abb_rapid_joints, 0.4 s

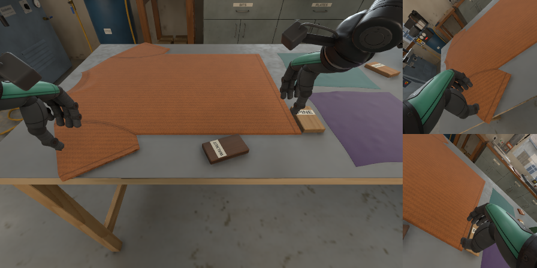R joints 112 62 -82 113 -113 77 -128, 590 -213 876, -1 0 -100, 100 1 -1, 45, tips 15 17 124, 21 77 125, 4 76 125, -12 78 122, -27 80 109. L joints 106 85 -73 135 71 -77 52, 483 265 878, 0 0 -100, -100 -1 0, 45, tips 15 -17 124, 21 -77 125, 4 -77 125, -12 -77 122, -27 -80 109. Torso joints 106. Base. Head 0 27. Camera 232 0 1132, 70 0 -72, 0 -100 0
T_ROB_R: MoveAbsJ [112.1,61.7,-82.0,113.0,-112.7,76.6,-127.7], vmax, fine, tool0;
T_ROB_R: g_MoveTo 44.6;
T_ROB_R: Set_thumb [15.2,17.0,124.4];
T_ROB_R: Set_index [21.0,76.9,125.4];
T_ROB_R: Set_middle [4.1,76.4,125.1];
T_ROB_R: Set_ring [-12.4,77.7,121.7];
T_ROB_R: Set_little [-27.1,79.8,109.4];
T_ROB_L: MoveAbsJ [106.3,85.3,-72.8,135.4,71.5,-77.3,52.0], vmax, fine, tool0;
T_ROB_L: g_MoveTo 44.9;
T_ROB_L: Set_thumb [15.3,-16.9,124.3];
T_ROB_L: Set_index [20.9,-76.6,125.1];
T_ROB_L: Set_middle [4.2,-76.9,125.4];
T_ROB_L: Set_ring [-12.4,-77.3,121.6];
T_ROB_L: Set_little [-27.2,-79.8,109.4];
Set_torso [106.1];
Set_base [0.0,0.0,0.0];
Set_head [0.0,26.9];

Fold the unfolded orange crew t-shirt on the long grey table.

T_ROB_R: MoveAbsJ [111.2,61.9,-82.4,113.3,-113.6,75.7,-127.2], vmax, fine, tool0;
T_ROB_R: g_MoveTo 45.0;
T_ROB_R: Set_thumb [15.3,16.7,124.4];
T_ROB_R: Set_index [21.0,77.2,125.3];
T_ROB_R: Set_middle [4.1,76.6,125.1];
T_ROB_R: Set_ring [-12.4,77.5,121.7];
T_ROB_R: Set_little [-27.1,79.7,109.4];
T_ROB_L: MoveAbsJ [105.1,85.8,-73.5,135.9,70.1,-76.0,52.6], vmax, fine, tool0;
T_ROB_L: g_MoveTo 45.3;
T_ROB_L: Set_thumb [15.4,-16.6,124.3];
T_ROB_L: Set_index [20.9,-76.7,125.1];
T_ROB_L: Set_middle [4.2,-77.2,125.8];
T_ROB_L: Set_ring [-12.4,-77.1,121.6];
T_ROB_L: Set_little [-27.1,-79.7,109.4];
Set_base [0.0,0.1,0.0];
